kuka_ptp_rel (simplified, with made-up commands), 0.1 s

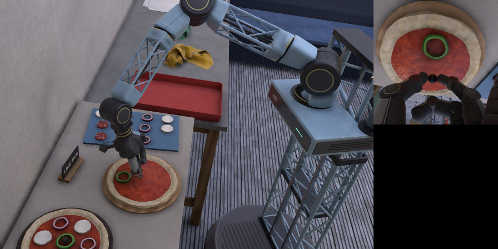R joints 33 71 50 92 -52 65 131, 694 -2 72, -31 2 -95, -9 -100 0, 19, tips 0 -29 177, 30 128 154, 0 13 175, -30 -25 119. Torso joints 711. Camera 908 1061 1162, -26 -74 -62, -96 24 12

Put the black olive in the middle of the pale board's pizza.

PTP_REL {A1 -0.27, A2 0.91, A3 0.12, A4 -0.50, A5 -0.65, A6 0.24, A7 0.60}
GRIP(15.7)
